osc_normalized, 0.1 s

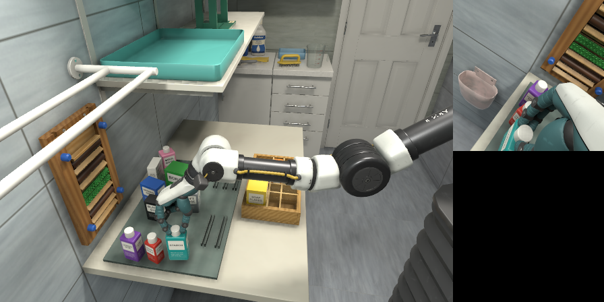R 698 -147 130, 0 22 -98, 100 0 0, 16, tips 14 28 124, 24 58 126, 7 60 125, -9 40 58, -21 40 53. Base. Camera 518 379 696, 7 -84 -54, -100 -7 -2

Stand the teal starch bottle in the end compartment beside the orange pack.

[-0.061, -0.101, 0.078, 0.008, -0.005, -0.079, 0.98, 0.000, 0.000, 0.000, 0.000, 0.000, 0.000, 0.000, 0.000, 0.000, 0.000, 0.000, 0.000, 0.000, 0.000, 0.000, 0.000, 0.000, 0.000]
